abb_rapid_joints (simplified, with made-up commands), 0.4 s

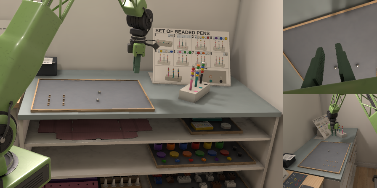R joints 7 35 103 0 42 49, 829 -98 118, 1 0 -100, -83 -56 0, 24. Torso joints 547. Base. Camera -543 -702 579, 86 36 -35, 41 -91 8
MoveAbsJ [7.3,34.5,103.1,-0.1,42.0,48.7], v10, fine, tool0;
g_MoveTo 24.4;
Set_torso [546.6];
Set_base [0.0,0.0,0.0];

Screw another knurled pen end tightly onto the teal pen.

MoveAbsJ [4.1,34.1,107.6,0.1,38.4,34.5], v150, fine, tool0;
